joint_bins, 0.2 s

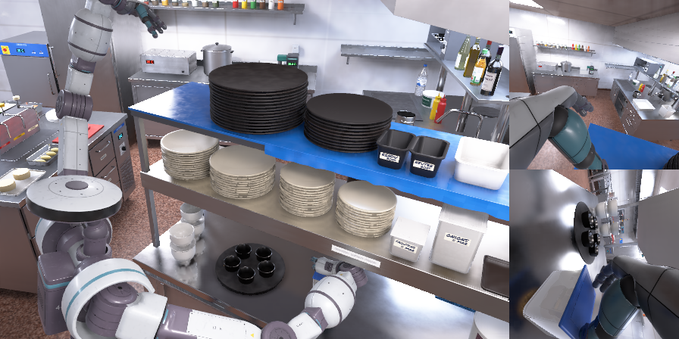R joints 77 36 -58 56 -60 64 47, 909 -210 114, 64 38 -67, -46 89 6, 80, tips 22 8 154, 30 108 155, 6 108 154. L joints 168 46 -88 52 79 -106 64, 553 531 1022, 51 -36 -78, -59 -81 -1, 119, tips 21 14 152, 30 -130 154, 6 -130 154. Torso joints 540. Camera -107 -1055 1327, 51 70 -49, 81 -58 1

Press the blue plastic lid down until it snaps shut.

127 128 128 127 128 128 127 172 128 128 128 128 128 128 128 128 128 128 128 128 128 128 128 128 255 128 128 128 128 128 128 128 128 128 128
